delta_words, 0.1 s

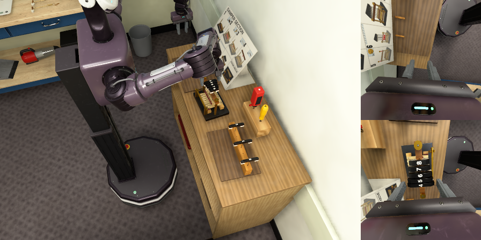R 109 1032 917, 0 100 1, -95 0 -33, 82. L -30 969 1240, 0 100 0, -95 0 -32, 33. Base. Camera 1229, -4 83 55, 100 4 0

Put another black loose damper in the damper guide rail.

R right 11 up 24 near 21 tipaway 0 open 10 L right 0 B500500500
